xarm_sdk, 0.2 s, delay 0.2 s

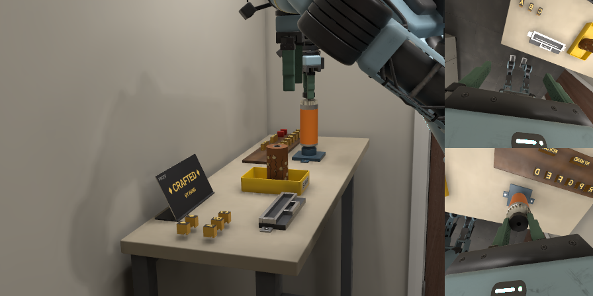R 461 -592 205, 0 0 -100, 35 -94 0, 35. L 423 89 324, 0 0 -100, 0 -100 0, 110. Base. Camera 289 1145 443, 25 -94 -23, -97 -25 -4
right.set_servo_cartesian([460.7, -592.3, 204.8, -179.9, 0.0, 20.4])
right.set_gripper_position(272)
left.set_servo_cartesian([422.9, 88.9, 324.1, 180.0, 0.0, 0.0])
left.set_gripper_position(850)
base.move(0.0, 0.0, 0.0)

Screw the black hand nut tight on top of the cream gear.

right.set_servo_cartesian([459.6, -591.7, 203.8, -179.9, 0.1, 24.2])
right.set_gripper_position(364)
left.set_servo_cartesian([422.8, 88.9, 324.2, 180.0, 0.0, 0.0])
base.move(0.0, -0.1, 0.0)
